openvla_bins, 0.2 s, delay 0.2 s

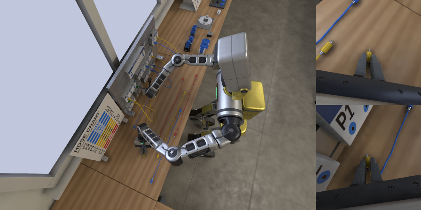R -73 -136 1315, -10 -26 96, 97 -24 4, 12. L -96 337 1105, 1 90 44, -100 -3 8, 11. Base. Camera 1155, -6 -41 -91

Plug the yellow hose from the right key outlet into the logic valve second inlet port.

153 136 104 127 121 113 1 136 118 112 134 134 150 0 128 128 128
